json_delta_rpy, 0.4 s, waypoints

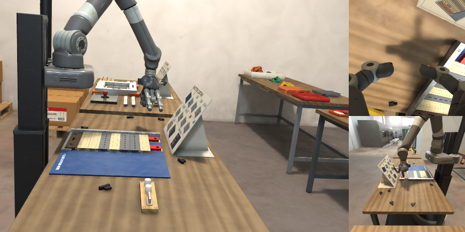R 449 201 117, -6 -6 -100, 22 -97 5, 43, tips 0 -35 158, 30 125 157, 0 32 160, -30 125 157. Base. Camera 143 -1707 541, 23 95 -23, 97 -22 9

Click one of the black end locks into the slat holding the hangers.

{"arm": {"position": {"x": 73.1, "y": 145.5, "z": 7.7}, "rotation": {"roll": -0.4, "pitch": 2.0, "yaw": 14.2}, "grip": 0.28, "thumb": {"thumb_x": 0.0, "thumb_y": 0.2, "thumb_z": 0.1}, "index": {"index_x": 0.0, "index_y": 0.2, "index_z": -0.3}, "middle": {"middle_x": 0.0, "middle_y": -0.2, "middle_z": -0.1}, "ring": {"ring_x": 0.0, "ring_y": 0.1, "ring_z": -0.1}}}
